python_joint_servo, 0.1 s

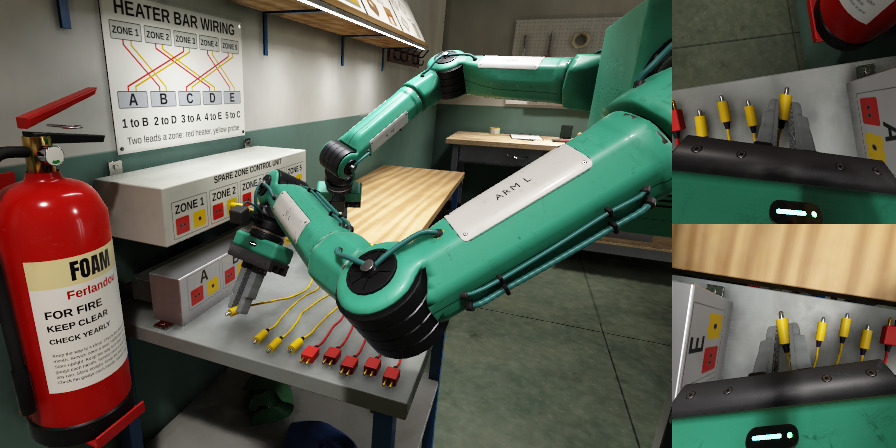R joints 95 22 -126 82 -103 77 -44, 681 -237 80, 16 -47 -87, -95 -32 0, 12. L joints 51 23 -57 82 24 -108 110, 677 238 58, 17 47 -87, 94 -33 1, 12. Torso joints 677. Base. Camera 272 812 424, 35 -89 -30, -93 -38 3
right.servo_j([1.662, 0.382, -2.197, 1.424, -1.802, 1.350, -0.770])
right.gripper.move(0.012)
left.servo_j([0.887, 0.405, -1.001, 1.424, 0.416, -1.892, 1.919])
left.gripper.move(0.012)
torso.move(0.677)
base.move(0.000, 0.000, 0.000)

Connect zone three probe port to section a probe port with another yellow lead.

right.servo_j([1.712, 0.387, -2.188, 1.481, -1.829, 1.330, -0.876])
right.gripper.move(0.000)
left.servo_j([0.907, 0.437, -1.017, 1.492, 0.435, -1.861, 1.801])
left.gripper.move(0.000)
